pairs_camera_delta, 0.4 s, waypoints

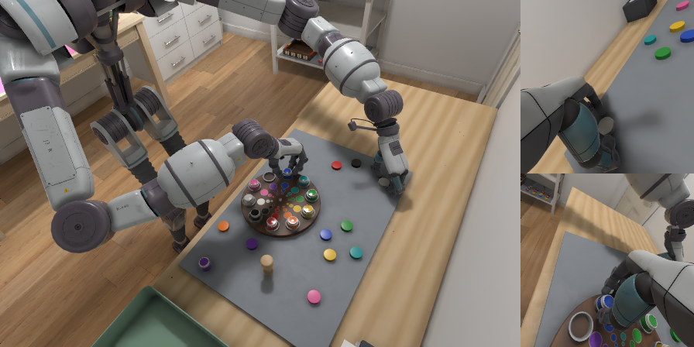R 86 -11 1040, 9 65 76, 85 -44 28, 26, tips 21 33 153, 30 80 155, 6 80 154. L 402 32 1029, 8 65 76, -36 -69 63, 28, tips 24 -25 133, 25 -91 135, 9 -54 93. Base. Camera 846, -8 -65 -76

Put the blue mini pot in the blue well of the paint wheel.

R: position x=+0 y=-1 z=-2 grip=+20 thumb thumb_x=+0 thumb_y=-10 thumb_z=+0 index index_x=+0 index_y=+12 index_z=+0 middle middle_x=+0 middle_y=+11 middle_z=+0 | L: position x=+0 y=+0 z=+0 rotation rx=+0.1 ry=+0.0 rz=-0.1 grip=+1 thumb thumb_x=+0 thumb_y=+0 thumb_z=+0 index index_x=+0 index_y=+0 index_z=+0 middle middle_x=+0 middle_y=+0 middle_z=+0 | base forward=+0 left=+0 turn_left=+0.0
